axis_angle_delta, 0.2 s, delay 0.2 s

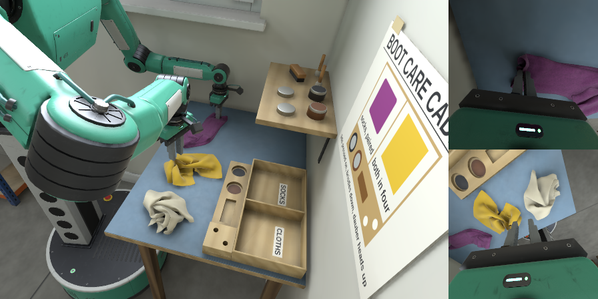R 409 -135 195, 0 -1 -100, -50 -86 1, 22. L 513 338 17, 2 -4 -100, -33 -94 4, 4. Base. Camera 547 -704 731, 1 75 -66, 100 5 7

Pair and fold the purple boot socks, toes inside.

right position: 0.0 0.0 0.0
left position: -0.3 -0.3 2.3; rotation: 0.98 -0.18 -0.10 2.3; gripper: 0.6
